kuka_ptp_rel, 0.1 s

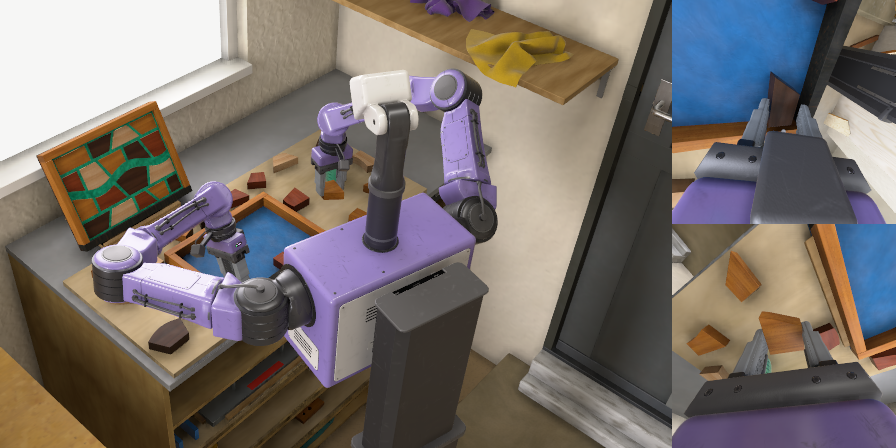R joints 132 27 28 94 -30 -66 56, 539 -225 99, 0 0 -100, 8 100 0, 48. L joints 89 44 80 108 -43 -101 18, 400 122 56, -33 -9 -94, -91 -24 34, 41. Torso joints 754. Base. Camera -858 768 1457, 61 -45 -65, -55 -83 5

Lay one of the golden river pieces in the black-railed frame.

R: PTP_REL {A1 -0.35, A2 -0.23, A3 0.89, A4 0.19, A5 -0.66, A6 -0.59, A7 -1.42}
R: GRIP(45.6)
L: PTP_REL {A1 0.07, A2 0.18, A3 -0.04, A4 0.79, A5 -0.16, A6 0.23, A7 0.48}
